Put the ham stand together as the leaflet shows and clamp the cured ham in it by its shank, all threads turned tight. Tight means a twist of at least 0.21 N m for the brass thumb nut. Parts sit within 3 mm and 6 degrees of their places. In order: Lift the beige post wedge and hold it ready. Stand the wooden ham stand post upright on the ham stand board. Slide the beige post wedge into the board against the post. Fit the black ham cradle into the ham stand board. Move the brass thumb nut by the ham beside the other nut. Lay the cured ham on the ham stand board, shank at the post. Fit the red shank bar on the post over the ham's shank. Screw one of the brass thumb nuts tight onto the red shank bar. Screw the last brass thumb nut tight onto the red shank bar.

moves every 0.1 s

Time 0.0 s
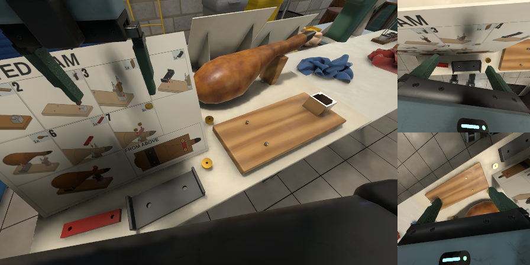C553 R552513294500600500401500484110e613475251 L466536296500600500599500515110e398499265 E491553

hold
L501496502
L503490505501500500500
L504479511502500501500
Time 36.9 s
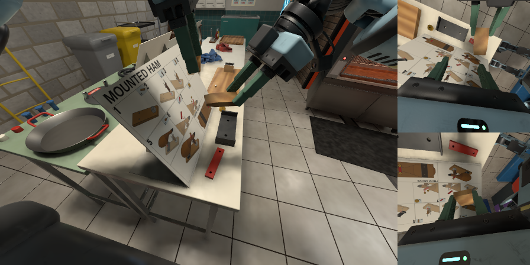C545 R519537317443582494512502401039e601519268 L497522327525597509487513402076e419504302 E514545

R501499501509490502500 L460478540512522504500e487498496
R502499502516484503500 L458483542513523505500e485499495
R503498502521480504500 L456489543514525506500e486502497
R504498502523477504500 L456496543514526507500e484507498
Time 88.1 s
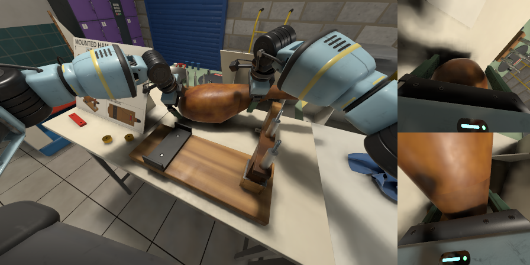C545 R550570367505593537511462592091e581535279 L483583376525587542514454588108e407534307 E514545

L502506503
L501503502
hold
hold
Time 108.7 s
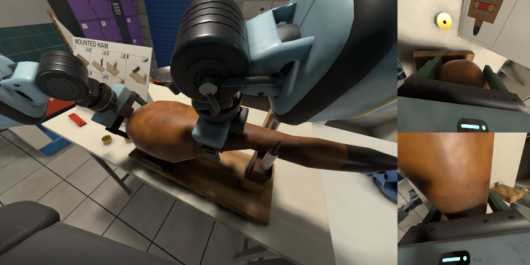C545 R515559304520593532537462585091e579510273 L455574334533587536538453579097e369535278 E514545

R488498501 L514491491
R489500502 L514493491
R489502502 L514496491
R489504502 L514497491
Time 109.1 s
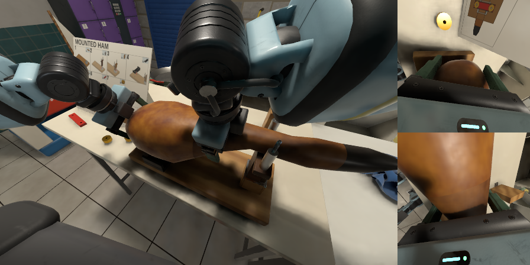C545 R514559305520592533537462585091e580510273 L455574334533587537538452579097e369535278 E514545

R489505502 L514499491
hold
hold
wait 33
R492504502 L511499493
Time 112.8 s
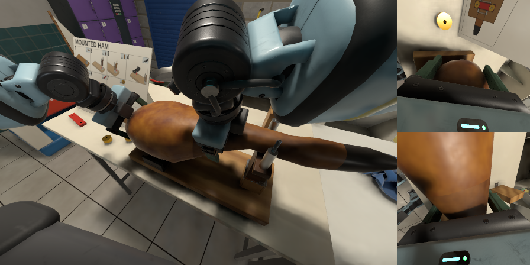C545 R514559305519592533537462585091e580510273 L454574334533587537538452579097e368536278 E514545

R494503501501500501500 L508499495500501498510
R496502501 L505499497500500499500
R498501501501501500500 L502499499501500500500
R500500502500500499500 L499499501
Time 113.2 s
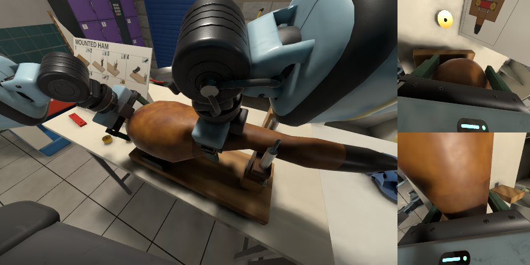C545 R514559305519592533538462584091e580510274 L455574334533587537537452580107e369536279 E514545

R500500501500500499519 L497500502
R500500501 L497501502500500500500
L498501502
L498500501
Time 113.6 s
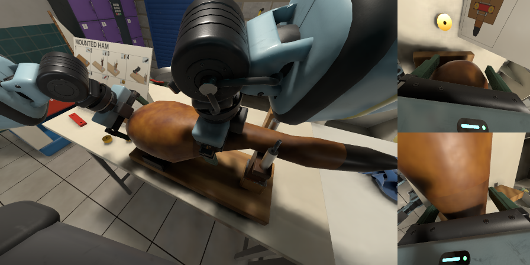C545 R514559305519592533537462585110e580510274 L454574335533587537537452579107e369536278 E514545

L497500501
hold
L499500501
hold
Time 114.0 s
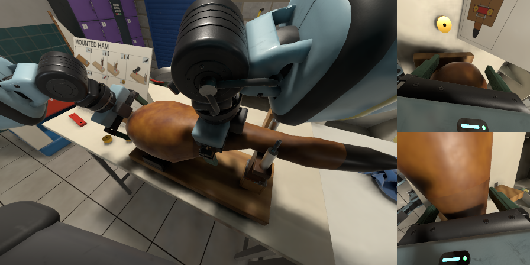C545 R514559305519592533537462584110e579510274 L453574335533587537538452579107e368536278 E514545

hold
R499496498 L499496498
R498491496 L497492496
R496482494 L492486495499501501500
R495474493 L487482495498501502500
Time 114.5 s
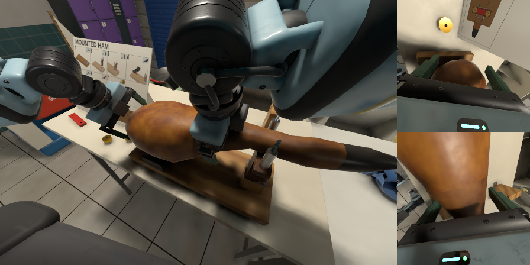C545 R513555304519592533537462584110e579508273 L452571334532587537538453579107e367535276 E514545

R497466495 L477485501497501504500e496494492
R501460500499500501500 L467492508495502506500
R509456509497501502500 L457500515493503508500
R517455518496501502500 L450506521492503509494
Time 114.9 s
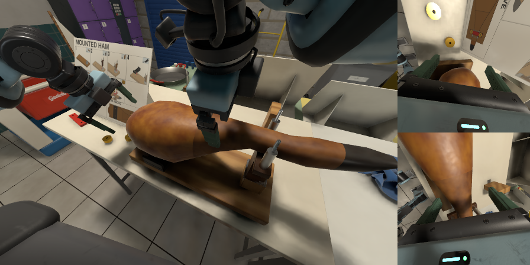C545 R514538304518593531538464585110e578501270 L438567337526592529544462581107e365534274 E514545

R527460523496500502500 L446509523492503508500
R535467525495500503500 L445509521493502507494
R544478526495500503500 L444508520494502507500
R549490524495500503500e524502492 L444507521494502507494e502497503
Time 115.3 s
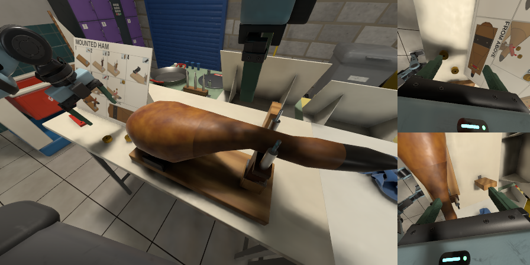C545 R529524315514596524539472588110e584500267 L414570346517597518551476583095e365536273 E514545

R553503520495500503500e528500488 L445507521494502507500
R554511516495500503500e531507489 L445507520494502507494
R554519511495500503500e533516491 L444508520494502507500
R553525507495500503500 L446508521494503507494
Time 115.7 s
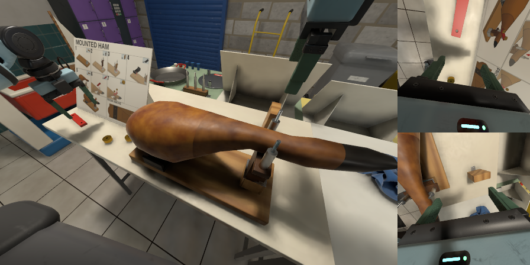C545 R552528322509598516540481590110e597503262 L390573355508599508556489582083e368534277 E514545

R552529501495500503500 L450508520495502506500
R551531496495500503500 L456507517495502506494
R549533491495500502500 L468505512
R547534487496500502500 L482503508498501503494
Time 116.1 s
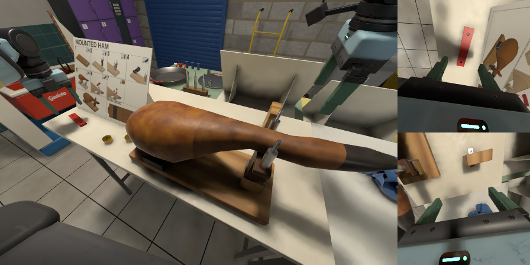C545 R572539321505599510541489591110e612513256 L372576362502600501559498581071e375534286 E514545

R546533482496500503500 L491501505
R544532477495500503500 L498500502500500502494
R539529474496500502500e527515470
R532525474496500502500 L500500500501500500495
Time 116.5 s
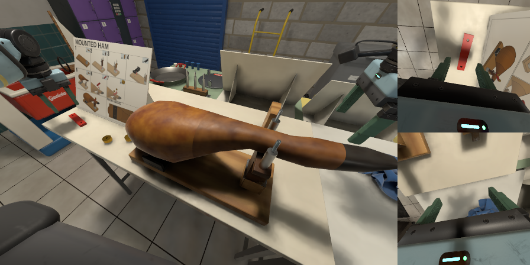C545 R592554313502600503541496591110e626523244 L369577363500600500559500581059e376533287 E514545

R522517480
R514511487498500501500
R506505494 L500500501
hold
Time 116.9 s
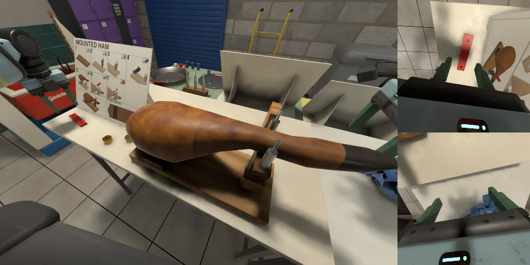C545 R601561305500600500541500591110e631526237 L369577363500600500559500581054e376534287 E514545

hold
hold
L500505500
L500511500
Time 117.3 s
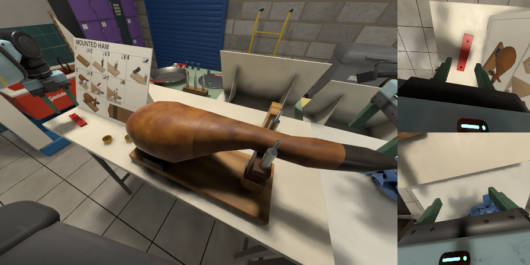C545 R601561305500600500541500591110e631526237 L369578363500600500559500581054e376534287 E514545

L500520501
L501527501499500500500
L501528500e499506500
L500525501
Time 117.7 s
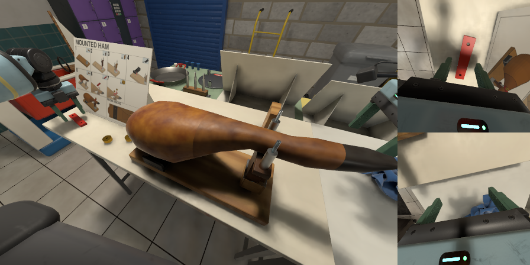C545 R601561305500600500541500591110e631526237 L369588363500600499559501581054e376537287 E514545

L499517500
L500510500
L500504500
hold
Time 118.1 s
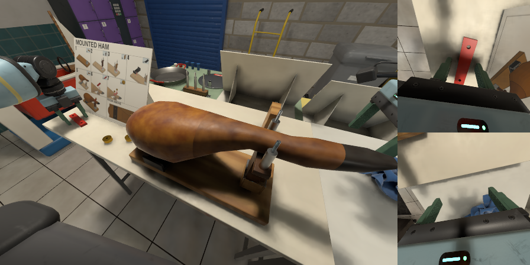C545 R601561305500600500541500591110e631526237 L369593364500600499559500581054e376539287 E514545

hold
L500500500500500501494
hold
L500500500500500500494
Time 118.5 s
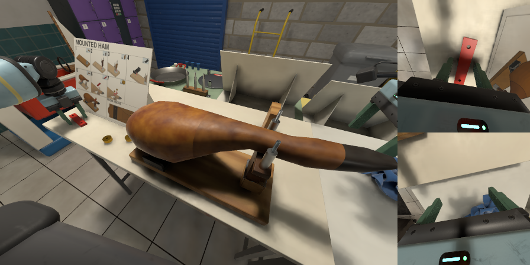C545 R601561305500600500541500591110e631526237 L369593364499600499559501581048e376539287 E514545

hold
L500501500500500500494
hold
L500500500500500500494
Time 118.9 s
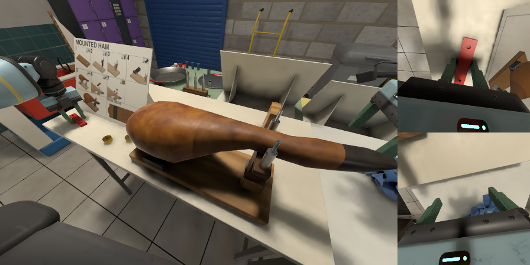C545 R601561305500600500541500591110e631526237 L369594364500600499559501581036e376539287 E514545

hold
L500500500500500500494
hold
L500500500500500500494
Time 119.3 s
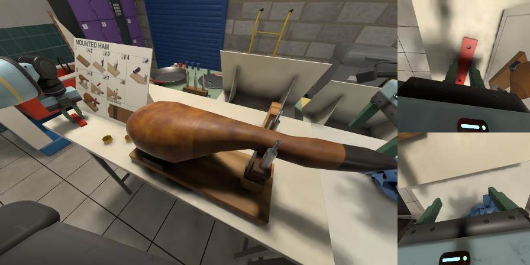C545 R601561305500600500541500591110e631526237 L369594364500600499559501581025e376539287 E514545

hold
L500500500500500500494
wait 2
L500496500
L501491500501500500500
L508483498501502500500
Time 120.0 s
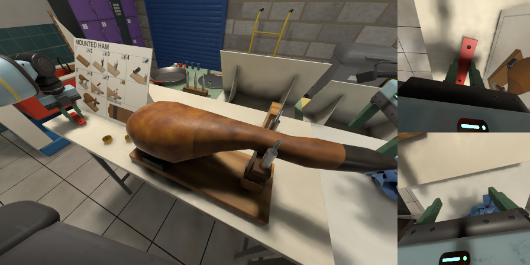C545 R601561305500600500541500591110e631526237 L369592364500600500559500581025e375538287 E514545

L516476495500504500500
L526472491500507500500
L535470489500510499500
L540471486500511499500
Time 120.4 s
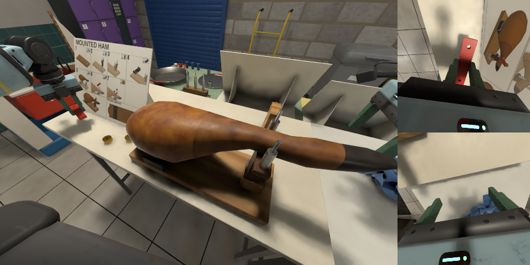C545 R601561305500600500541500591110e631526238 L382579360500600501569499573025e373535284 E514545

L543473484499511500500e498490495
L544474483499511500500
L544474482499511499500
L544475481500511499500
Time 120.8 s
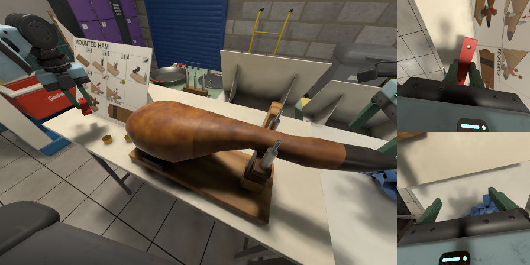C545 R601561305500600500541500591110e631526237 L398568353500600500578500562025e372531282 E514545

L545477480500511499500
L546478479499511500500
L546479479499511500500e509487507
L546479479500511500500
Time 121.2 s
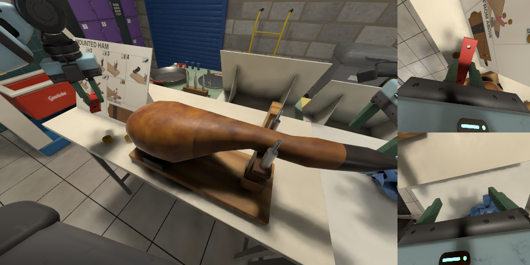C545 R601561305500600500541500591110e631526237 L418559344499600501588500548025e374528284 E514545

L545480478499510499500
L545482478499510499500
L546482478500511499500
L546482477500511500500e519484512
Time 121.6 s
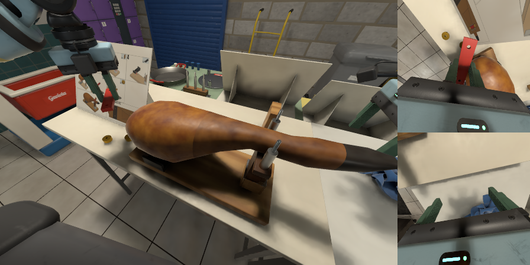C545 R601561305500600500541500591110e631526237 L440549333500600501595500532025e381523289 E514545

L546483477499510500500e522483513
L546484477499510500500e523485513
L546486477500511500500e526485513
L546486477500511499500e529485513
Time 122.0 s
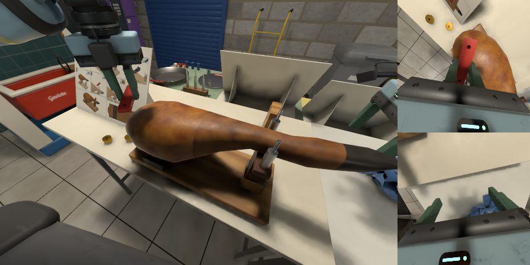C545 R601561305500600500541500591110e631526237 L460543322499600501599501516025e391515295 E514545

L547486477500511499500e531484512
L547487477500511499500e534483511
L547488478500512500500e537484510
L547489478499512500500e540485509
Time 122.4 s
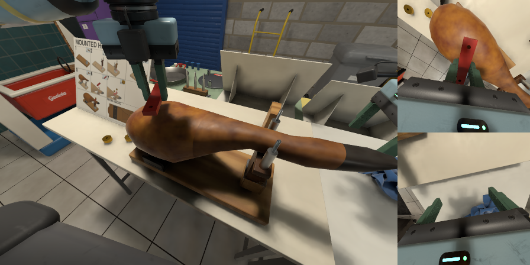C545 R601561305500600500541500591110e631526238 L478538314500600501600500501025e406508300 E514545

L548490478499512500500
L549491479500512499500
L549493480500513499500
L550494481500514500500
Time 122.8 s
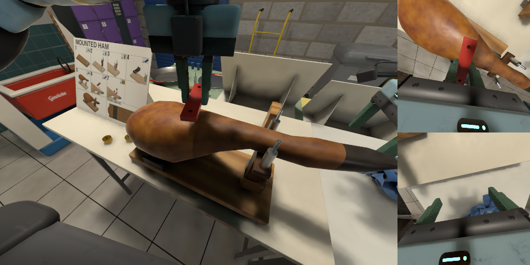C545 R601561305500600500541500591110e631526237 L502534304500600500598500480025e426503303 E514545

L550495483500514500500e548490497
L549497485500514499500
L544498487500513499500
L534500492501510500500
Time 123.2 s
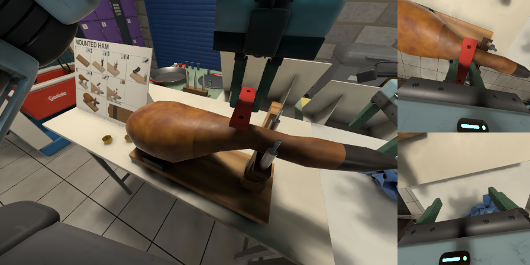C545 R601561305500600500541500591110e631526237 L522532297500600500592500460025e446501301 E514545

L523500495501506500500
L511500498500503499500
hold
hold
